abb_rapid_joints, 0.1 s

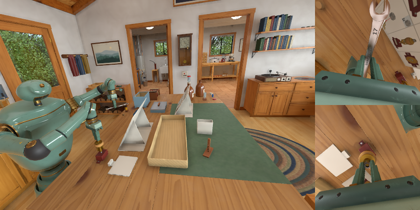R joints 100 10 -70 89 140 -140 -116, 506 -7 156, 0 0 -100, -93 37 0, 16. L joints 132 71 -94 112 158 -137 137, 443 366 230, 0 0 -100, 68 -73 0, 16. Torso joints 210. Base. Camera 1072 -623 630, -22 91 -36, 98 20 -8
T_ROB_R: MoveAbsJ [100.0,9.8,-70.3,89.1,139.5,-140.2,-116.2], vmax, fine, tool0;
T_ROB_R: g_MoveTo 15.8;
T_ROB_L: MoveAbsJ [131.8,71.5,-93.7,111.5,158.3,-137.0,137.3], vmax, fine, tool0;
T_ROB_L: g_MoveTo 16.3;
Set_torso [209.7];
Set_base [0.0,0.0,0.0];

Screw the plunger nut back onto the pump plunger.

T_ROB_R: MoveAbsJ [100.4,9.9,-70.8,89.1,139.5,-139.5,-114.7], vmax, fine, tool0;
T_ROB_R: g_MoveTo 0.0;
T_ROB_L: MoveAbsJ [131.9,71.5,-93.7,111.6,158.4,-137.0,137.3], vmax, fine, tool0;
T_ROB_L: g_MoveTo 0.0;
Set_base [0.1,0.0,0.0];
